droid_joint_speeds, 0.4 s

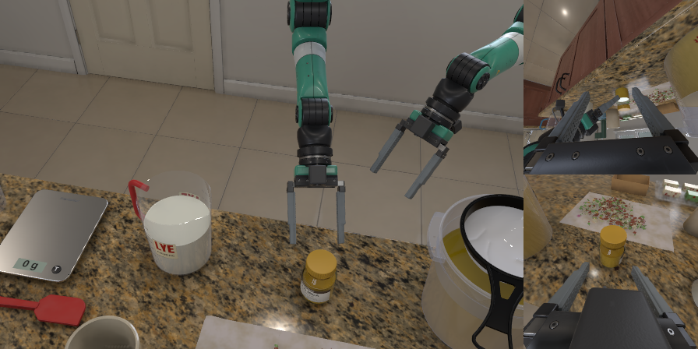R joints -13 -13 85 0 -19 -1, 361 -116 984, 78 18 -60, 23 -97 0, 80. L joints -39 -26 117 0 -51 0, 225 14 1036, 50 -41 -76, 64 77 0, 80. Torso joints 622. Base. Camera 994 -102 1765, -70 -14 -70, -20 98 1

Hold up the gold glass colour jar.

[0.00, 0.27, -0.72, 0.05, 0.67, -0.06, 0.00, 0.01, 0.00, 0.00, 0.02, 0.01, -1.06, 0.00, 0.000, 0.000, 0.000, 0.000]
